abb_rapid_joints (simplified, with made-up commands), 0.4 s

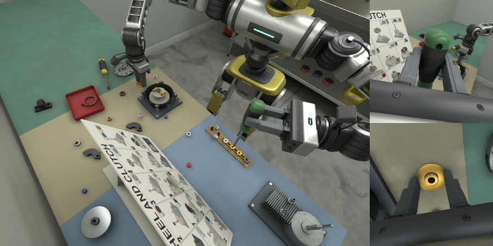R joints 108 76 -120 112 -91 76 45, 378 -367 16, 0 0 -100, -18 -98 1, 36. L joints 69 72 -63 115 -25 31 -66, 455 131 281, 34 -94 -6, -94 -34 0, 31. Torso joints 384. Base. Camera 742 151 594, -46 -32 -83, -63 77 5
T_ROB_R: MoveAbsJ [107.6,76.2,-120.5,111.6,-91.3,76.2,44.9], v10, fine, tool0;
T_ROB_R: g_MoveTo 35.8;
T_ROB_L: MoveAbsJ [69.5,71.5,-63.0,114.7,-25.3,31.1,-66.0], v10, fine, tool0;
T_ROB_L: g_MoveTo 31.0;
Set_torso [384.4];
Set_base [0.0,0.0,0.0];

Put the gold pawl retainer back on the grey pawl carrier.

T_ROB_R: MoveAbsJ [107.6,76.3,-120.4,111.7,-91.3,76.3,45.3], v10, fine, tool0;
T_ROB_R: g_MoveTo 26.7;
T_ROB_L: MoveAbsJ [69.4,71.5,-63.0,114.7,-25.2,31.2,-66.0], v10, fine, tool0;
T_ROB_L: g_MoveTo 0.0;
Set_base [0.1,0.0,0.0];
